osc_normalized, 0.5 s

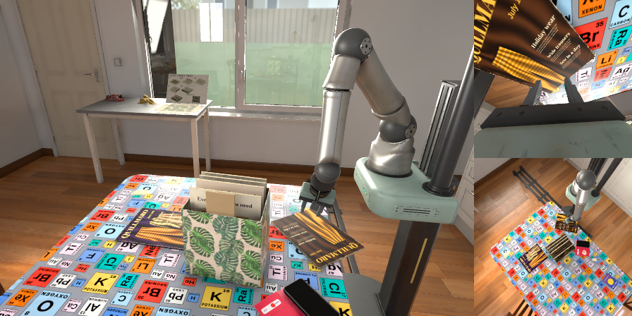R 321 136 94, 9 -38 -92, 98 -14 16, 46. Base. Camera 462 1044 691, 13 -90 -40, -99 -15 0

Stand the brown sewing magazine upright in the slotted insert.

[-0.568, 0.534, 0.056, -0.298, -0.586, -0.408, 0.17, 0.000, 0.000, 0.000]
